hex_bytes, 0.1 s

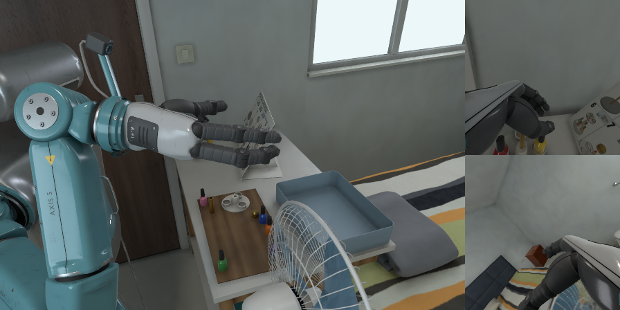R 3 164 365, 84 18 51, 51 6 -86, 96, tips 15 -12 123, 21 106 124, 4 106 125. L -159 644 1451, 71 63 31, 37 4 -93, 22, tips 15 -28 125, 24 -65 125, 6 -65 125. Base. Camera 805, -3 50 87, 100 5 0

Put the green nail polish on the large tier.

80080080080080080000080080080080080080080080080088B8747977DA7F6826B718008148008007ED8008007ED800800800800
